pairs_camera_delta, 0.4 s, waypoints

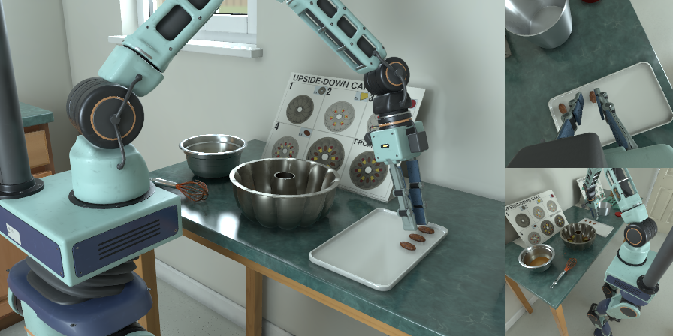R 319 97 922, 22 97 7, -75 22 -62, 28. Base. Camera 473, 0 -94 -34

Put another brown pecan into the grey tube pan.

position x=-4 y=+42 z=+12 rotation rx=+0.0 ry=+0.7 rz=+0.3 | base forward=+0 left=+0 turn_left=+0.0
